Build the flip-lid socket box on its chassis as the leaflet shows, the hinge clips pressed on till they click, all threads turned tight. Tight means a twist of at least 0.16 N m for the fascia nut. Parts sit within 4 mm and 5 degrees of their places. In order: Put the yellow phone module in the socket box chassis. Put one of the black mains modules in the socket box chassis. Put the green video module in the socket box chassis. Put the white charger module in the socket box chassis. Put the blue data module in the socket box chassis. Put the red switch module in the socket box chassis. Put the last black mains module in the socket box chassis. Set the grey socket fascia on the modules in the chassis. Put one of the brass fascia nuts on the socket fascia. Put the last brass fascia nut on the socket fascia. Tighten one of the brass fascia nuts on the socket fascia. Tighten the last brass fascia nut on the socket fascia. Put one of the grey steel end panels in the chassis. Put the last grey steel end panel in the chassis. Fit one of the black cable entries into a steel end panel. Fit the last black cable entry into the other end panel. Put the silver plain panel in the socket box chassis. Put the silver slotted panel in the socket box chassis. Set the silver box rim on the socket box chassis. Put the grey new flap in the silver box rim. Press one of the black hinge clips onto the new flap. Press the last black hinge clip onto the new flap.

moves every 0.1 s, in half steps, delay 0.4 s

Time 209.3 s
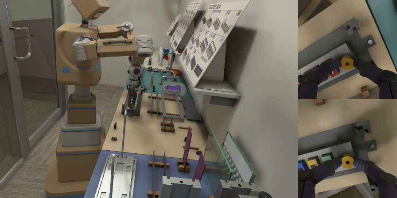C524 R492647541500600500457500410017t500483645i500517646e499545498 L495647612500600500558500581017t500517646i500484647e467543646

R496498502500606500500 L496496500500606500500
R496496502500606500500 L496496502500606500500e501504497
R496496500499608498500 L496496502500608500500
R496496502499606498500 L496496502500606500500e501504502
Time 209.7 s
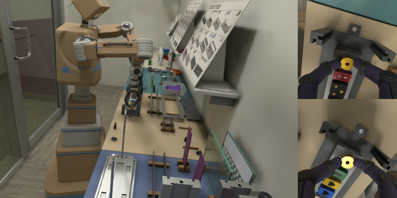C524 R492647541500600500406500466017t500483645i500517646e500548497 L495647612500600500599500517017t500517646i500484647e467542646

R498496501500606500500 L496496500500606500500e502508499
R498496501502608499500 L496496502500608500500
R498496501500608500500e501508497 L498496501500608500500e501504497
R496496502500608500500 L496496502500608500500
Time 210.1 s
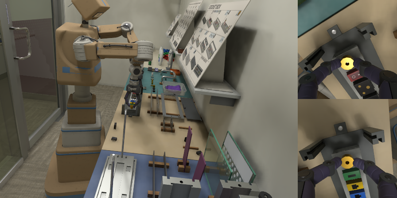C524 R492647541500600500409500541017t500483645i500516646e500550496 L495647612499600500582500443017t500517646i500484647e467542646

R496496502500606500500e501496502 L496496502498606501500e500502500
R498496501500608500500e499490503 L496496502500608500500e501504502
R498496501500610500500 L496496502500608500500
R496496502500606500500 L498496501500606500500
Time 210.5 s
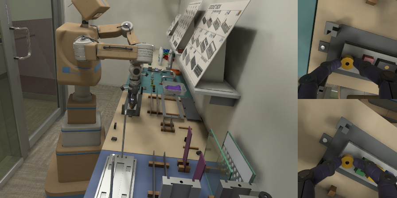C524 R492647541500600500464500593017t500483645i500516646e500553495 L495647612500600501519501402017t500517646i500483647e467543645

R496496502502606499500e500508496 L498496501500608500500e499490487
R498496501500598500500 L498496501498598501500
R498496501500564500500 L496496502498564501500
R496496502499524498500
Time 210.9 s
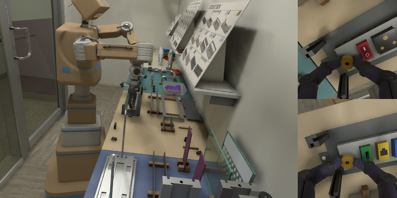C524 R492647541499600500540501592017t500483645i500516646e500552495 L495647612500600501445500416017t500517646i500483647e467542645

hold
R498496501500500500500
L498496501499500498500
hold
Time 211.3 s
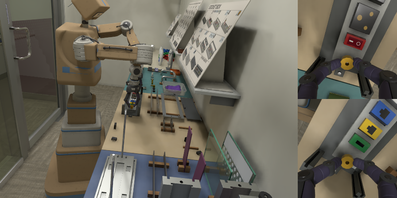C524 R492647541499600500587501549017t500483645i500516646e500554494 L495647612500600500405500468017t500516646i500483647e466540643

hold
Rt500509497i500488496 Lt500490496i500515494
Rt500503499i500496499 Lt500497499i500505499
Rt500499500i500501500 Lt500501500i500499500
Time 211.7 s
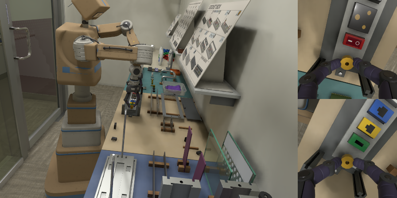C524 R492647541500600500588500547017t500483645i500516646e500554494 L495647612500600500405500469017t500516646i500483647e466540643

Rt500497500i500503500 Lt500503500i500497500
Rt500497500i500503500 Lt500505500i500495500
Lt500506499i500494499
Rt500498500i500502500 Lt500504499i500496499
Ri500502500 Li500498500
Rt500498500i500502500
hold
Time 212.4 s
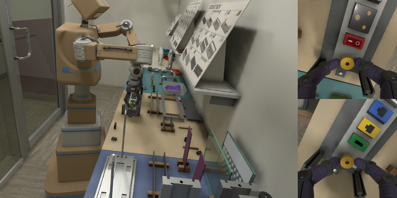C524 R492647541500600500588500547023t500479646i500519646e500554494 L495647612500600500405500469025t500521647i500479647e466539643

R496498500500492500500 L496498502500494500500i500501500
R496498502500456500500i500501500 L496498502500462500500
R498496501500418500500 L498498501500430500500
R498496501500398500500e500484504 L498496501500412500500
R497498499500394500500 L498496501500408500500
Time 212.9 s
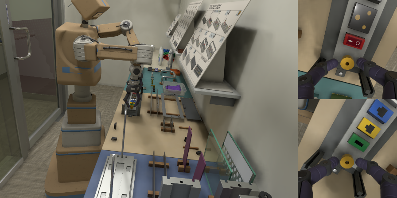C524 R492647541500600500588500548028t500477646i500522646e500554494 L495647612500600500405500469031t500524646i500476647e466539643

R498496501499394498500 L496498500500410500500
R498496501499392498500 L498498501500408500500
R498498501500392500500 L498498501500410500500
R496498502498394501500e500490506 L498498501500410500500
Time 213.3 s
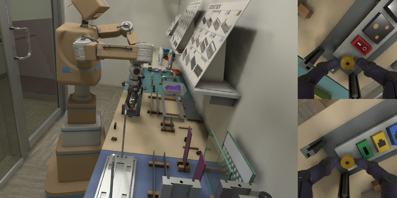C524 R492647541499600500547500588029t500477646i500523646e500552495 L495647612500600500432500427030t500524646i500477647e466542645

R498496501500396500500 L496498502500410500500
R498496501500394500500e499486507 L496498502500410500500e500514500
R497498499500394500500 L497498499502410499500
R496498500499392498500 L497496499502410499500
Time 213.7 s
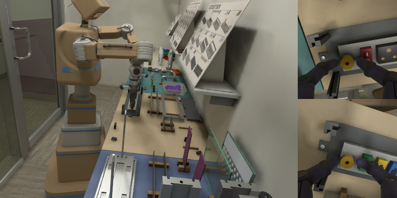C524 R492647541500600500471500596029t500477646i500523646e500551495 L495647612500600500492500400030t500524646i500477647e467546648

R496498500500394500500 L497498499500410500500
R498496501500392500500e496486512 L498498501500408500500
R498496501500394500500 L498498501500410500500
R498496501499394498500 L496496502500410500500e502512504
